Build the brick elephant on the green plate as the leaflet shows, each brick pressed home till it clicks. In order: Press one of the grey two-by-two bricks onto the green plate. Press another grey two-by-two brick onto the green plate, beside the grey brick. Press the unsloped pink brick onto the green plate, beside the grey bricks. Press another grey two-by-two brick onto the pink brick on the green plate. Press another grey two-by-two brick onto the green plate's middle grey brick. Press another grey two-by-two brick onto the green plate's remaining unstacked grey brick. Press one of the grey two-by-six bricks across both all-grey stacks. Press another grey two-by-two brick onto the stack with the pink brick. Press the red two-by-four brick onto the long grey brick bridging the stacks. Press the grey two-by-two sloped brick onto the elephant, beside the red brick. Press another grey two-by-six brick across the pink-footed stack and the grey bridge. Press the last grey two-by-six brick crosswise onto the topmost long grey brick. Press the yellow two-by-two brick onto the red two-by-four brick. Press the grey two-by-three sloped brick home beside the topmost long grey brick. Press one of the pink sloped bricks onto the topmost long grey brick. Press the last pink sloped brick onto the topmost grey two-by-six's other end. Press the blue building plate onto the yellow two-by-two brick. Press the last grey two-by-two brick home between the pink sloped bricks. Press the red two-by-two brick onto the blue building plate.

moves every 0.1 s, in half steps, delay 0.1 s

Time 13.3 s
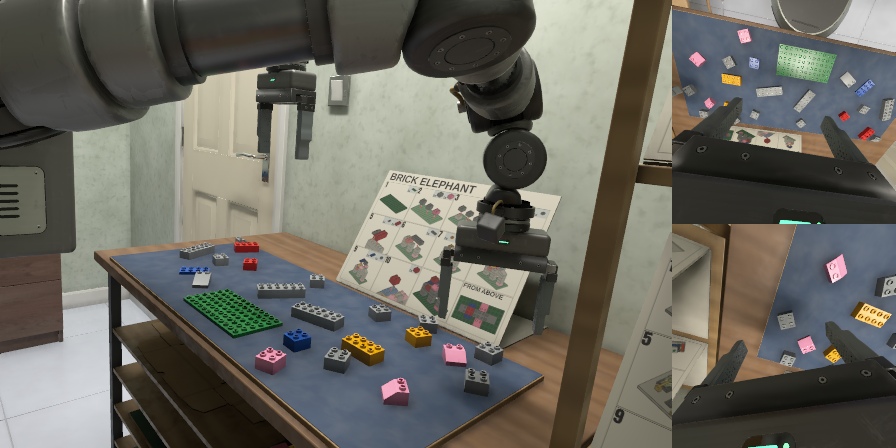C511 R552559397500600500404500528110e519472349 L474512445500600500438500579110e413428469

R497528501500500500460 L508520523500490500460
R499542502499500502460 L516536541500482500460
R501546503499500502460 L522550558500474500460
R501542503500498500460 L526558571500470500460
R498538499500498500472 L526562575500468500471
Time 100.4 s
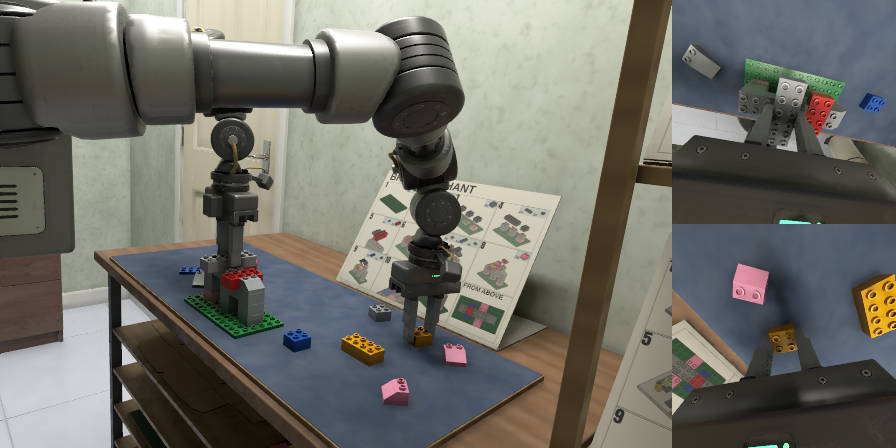C511 R538583434499600500409499458031e516485383 L453562453500600500567500426031e425468501

R497480501500498500500 L500508500
R488460502500494500500 L500504500500500500510
R461452506500492500500e497458492 L500502500
R432452509500490500500e496454490 L500500500
R407454512500490500500e494458493 L500498500
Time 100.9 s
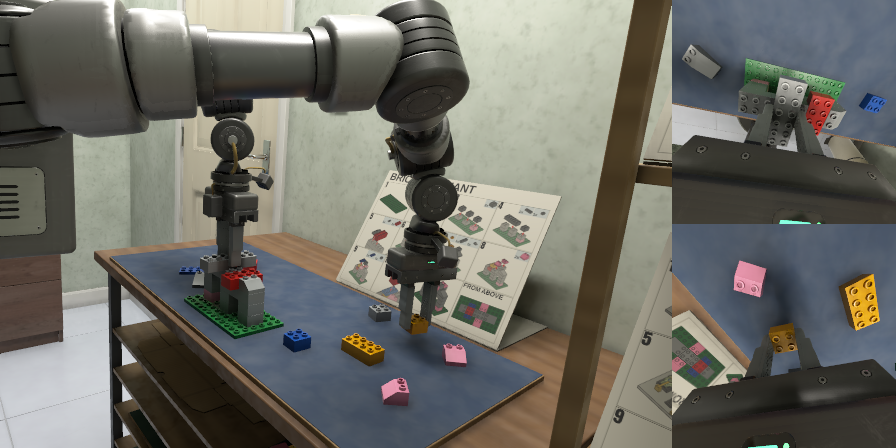C511 R534576434500600500411500455031e516479382 L453562453500600500567500425031e425468501

R392460513499490502500e492462499 L500494500
R384462514499488502500e489468511 L500482500
R382462515499488502500 L497472503500498500500
R382462515499488502500 L485470522500486500500e477472519
R382464515499488502500 L470476544500470500509
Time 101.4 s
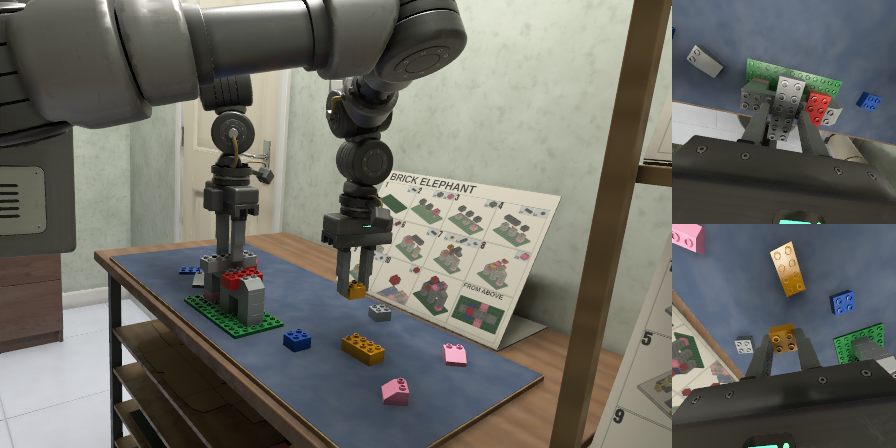C511 R505564438500600501416500446031e513469383 L453558453500600500567500426041e424465502

R381464517499488502500 L452500571500454500500
R381464517497488501500 L439528592500444500500
R390468516497490501500e463468554 L439544594498440499500
R402474514499490502500e459470553 L445546584498438499500
R421488509499490502500 L458546563499440502500
